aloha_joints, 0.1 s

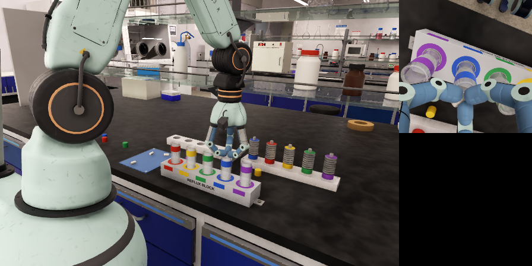R joints 22 9 131 6 32 -106, 309 -131 925, 0 -1 -100, 18 98 0, 5, tips 0 -12 132, 7 3 131, -10 5 132. Torso joints 260. Base. Camera -284 -437 1205, 79 53 -31, 56 -83 2
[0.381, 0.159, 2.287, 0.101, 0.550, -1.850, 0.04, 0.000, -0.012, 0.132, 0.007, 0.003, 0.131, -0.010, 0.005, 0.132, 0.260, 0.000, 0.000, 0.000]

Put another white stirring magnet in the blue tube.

[0.377, 0.157, 2.291, 0.099, 0.549, -1.844, 0.00, 0.000, -0.006, 0.128, 0.007, 0.003, 0.132, -0.005, -0.002, 0.126, 0.260, 0.000, 0.000, 0.000]
